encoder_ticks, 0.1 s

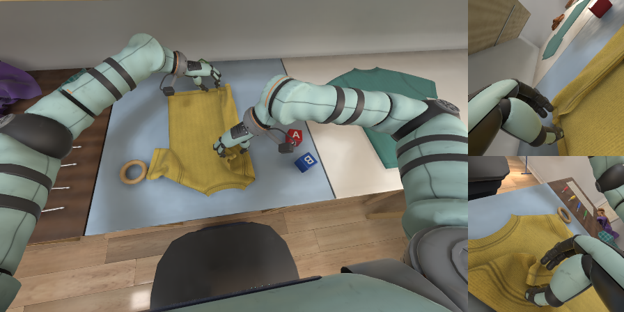R joints 73 58 -56 128 103 -71 10, 405 -53 41, 0 -2 -100, -1 100 -2, 40, tips 13 13 104, 17 66 105, 3 66 105. L joints 83 35 -56 65 121 -54 -40, 663 -14 41, 17 -29 -94, -13 94 -31, 25, tips 13 -20 105, 18 -58 105, 3 -58 105. Torso joints 122. Base. Head -9 49. Camera 220 -12 439, 40 -10 -91, -14 -99 4
2883,2712,1406,3503,3223,1236,2165,40,13,13,104,17,66,105,3,66,105,2993,2447,1414,2791,3423,1434,1591,25,13,-20,105,18,-58,105,3,-58,105,122,0,0,2048,1950,2602

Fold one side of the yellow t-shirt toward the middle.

2815,2729,1441,3506,3214,1300,2089,41,13,12,104,17,66,105,3,66,105,3007,2465,1397,2809,3410,1431,1636,25,13,-20,105,18,-59,105,3,-59,106,122,0,0,2048,1950,2601
